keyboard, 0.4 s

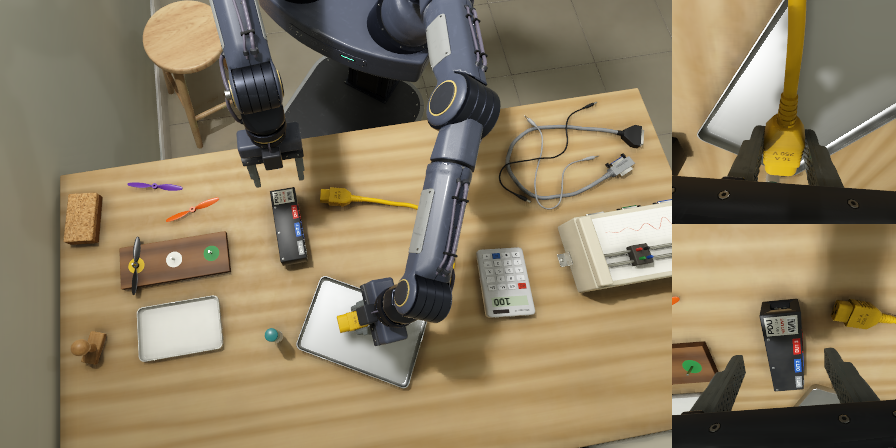R -108 812 329, 5 96 -26, 98 0 18, 75. L 54 890 57, -38 92 -9, 23 0 -97, 35. Camera 944, 1 96 27, 100 -1 0

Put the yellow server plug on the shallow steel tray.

R> r1 w1 L> f30 s1 z19
